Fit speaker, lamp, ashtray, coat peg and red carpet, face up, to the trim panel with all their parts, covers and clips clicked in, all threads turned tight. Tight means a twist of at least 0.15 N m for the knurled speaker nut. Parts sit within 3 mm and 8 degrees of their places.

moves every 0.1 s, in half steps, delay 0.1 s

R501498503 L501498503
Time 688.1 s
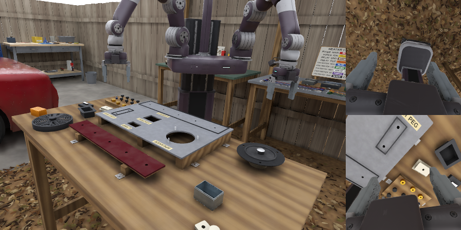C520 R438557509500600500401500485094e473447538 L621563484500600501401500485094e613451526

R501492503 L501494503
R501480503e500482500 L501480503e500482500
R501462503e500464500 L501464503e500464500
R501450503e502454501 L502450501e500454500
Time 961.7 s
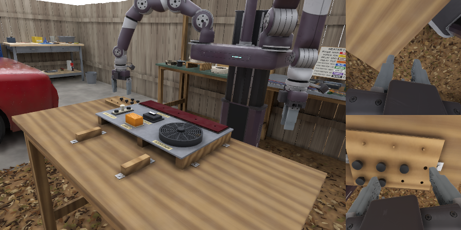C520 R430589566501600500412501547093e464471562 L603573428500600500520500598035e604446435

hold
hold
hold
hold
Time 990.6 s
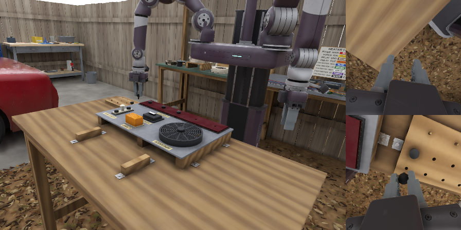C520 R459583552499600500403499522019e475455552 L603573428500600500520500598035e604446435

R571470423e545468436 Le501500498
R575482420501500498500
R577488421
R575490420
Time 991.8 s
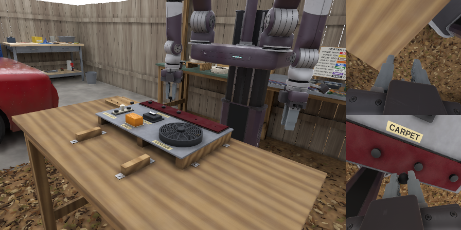C520 R506574503499600501403499523019e511447506 L603573427500600500520500598035e604446435

R574492415
R574494415498500499500
R571502418
R566514425
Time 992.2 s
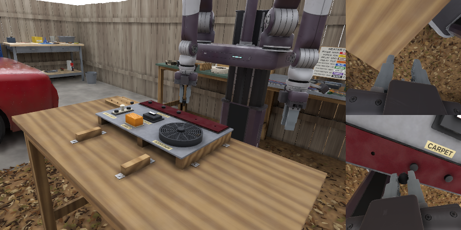C520 R521573486499600501403499523019e525447491 L603573427500600500520500598035e604446435

R551526443
R528536468
R510530487
R501514498e514544617
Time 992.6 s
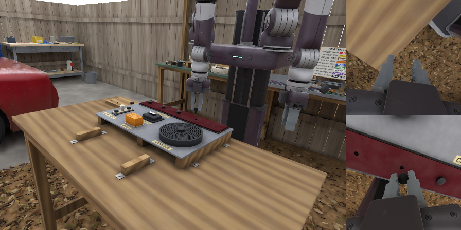C520 R530580476499600501403499523019e531453484 L603573427500600500520500598035e604446435

R499502502e513532619
Re514530617
Re514530617
Re514530617
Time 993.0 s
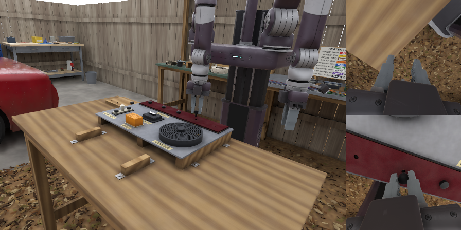C520 R530580476500600500403500523019e531454484 L603573427500600500520500598035e604446435

Re514530617
Re514530617
hold
hold
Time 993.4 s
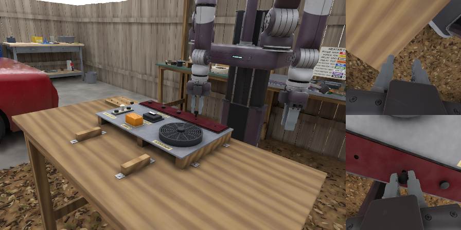C520 R530581476500600500403500523019e531454484 L603573427500600500520500598035e604446435

R503508503
R502514505
R502516505
R501514503
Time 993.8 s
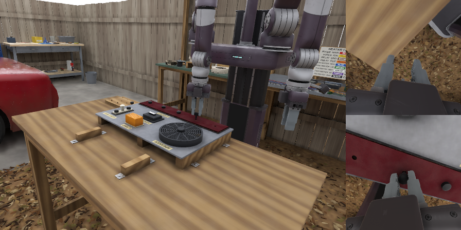C520 R531583476500600500403500523019e531456485 L603573427500600500520500598035e604446435

R500516504
R499516502
R499516502
R501516503
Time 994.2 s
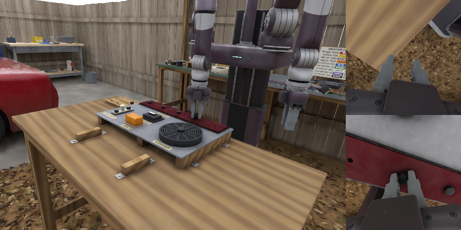C520 R530587476500600501403499523019e531460484 L603573427500600500520500598035e604446435

R499516502
R500518500
R502518501
hold
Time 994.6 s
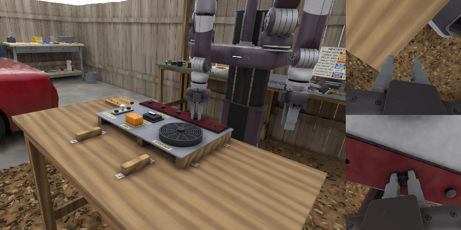C520 R530588477499600500403499523019e531461485 L603573428500600500520500598035e604446435

hold
R503510499
R503506499
R503500499
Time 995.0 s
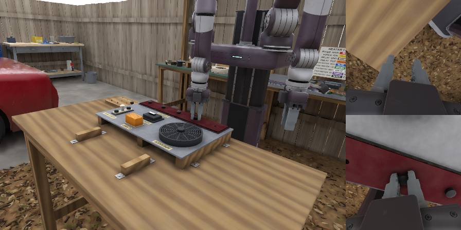C520 R530588477499600500403499523019e531461485 L603573427500600500520500598035e604446435

R503496499
hold
hold
R503496499498500499517
hold
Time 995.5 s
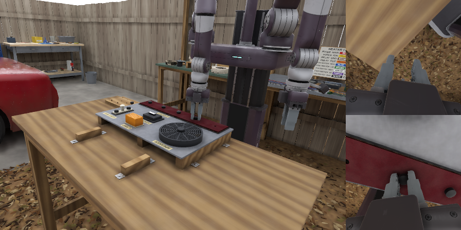C520 R530588477499600500403499523019e531461485 L603573427500600500520500598035e604446435

hold
hold
R499494504
R495478507
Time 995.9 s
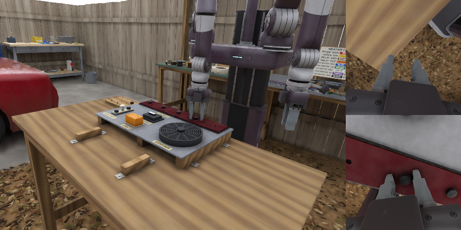C520 R531588476500600500403500523036e531461485 L603573427500600500520500598035e604446435

R489464513500498500500
R468462532500496500500
R444468553500494500500
R428480568500494500500
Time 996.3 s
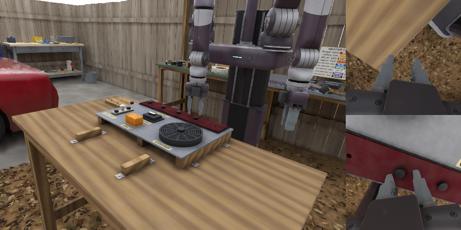C520 R526581480500600500402500521036e525453492 L603573427500600500520500598035e604446435

R421492574502494501500
R420500576502494501500
R423504575500492500500
R423504575500492500500
